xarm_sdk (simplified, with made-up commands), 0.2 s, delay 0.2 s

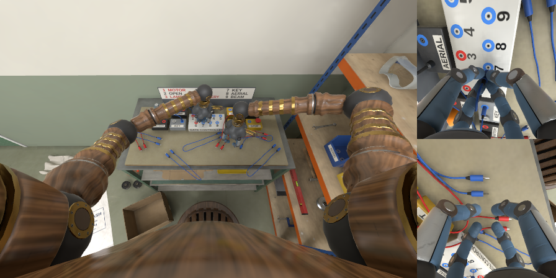R 568 -154 98, 0 0 -100, -26 96 0, 35, tips 0 -27 179, 26 0 179, 0 27 179, -27 0 179. L 726 39 107, 17 7 -98, -69 -70 -17, 6, tips 0 12 179, 18 0 182, -1 -13 179, -9 0 177. Base. Head 0 60. Camera 106 -1 920, 50 0 -87, 0 -100 0
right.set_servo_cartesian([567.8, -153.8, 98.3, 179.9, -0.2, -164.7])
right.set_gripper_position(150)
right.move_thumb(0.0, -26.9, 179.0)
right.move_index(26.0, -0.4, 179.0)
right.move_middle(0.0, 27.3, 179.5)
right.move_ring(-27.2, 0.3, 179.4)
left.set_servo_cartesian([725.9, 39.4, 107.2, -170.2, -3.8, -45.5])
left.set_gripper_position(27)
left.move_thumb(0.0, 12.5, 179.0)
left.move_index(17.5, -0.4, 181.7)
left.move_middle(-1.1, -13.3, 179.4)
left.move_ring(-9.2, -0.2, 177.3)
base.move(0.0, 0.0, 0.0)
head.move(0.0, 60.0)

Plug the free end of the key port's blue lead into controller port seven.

right.set_servo_cartesian([567.7, -153.7, 98.4, 179.8, -0.2, -164.6])
right.move_thumb(0.0, -27.0, 179.2)
right.move_index(26.4, -0.4, 179.2)
right.move_middle(0.2, 27.5, 179.5)
right.move_ring(-27.6, 0.1, 179.3)
left.set_servo_cartesian([726.4, 38.8, 96.4, -170.2, -3.9, -45.5])
left.set_gripper_position(0)
left.move_thumb(0.0, -3.9, 168.8)
left.move_index(-12.6, -0.4, 162.6)
left.move_middle(-0.1, 11.8, 163.2)
left.move_ring(11.1, -0.3, 164.0)
base.move(0.0, 0.1, 0.0)
head.move(0.1, 60.0)
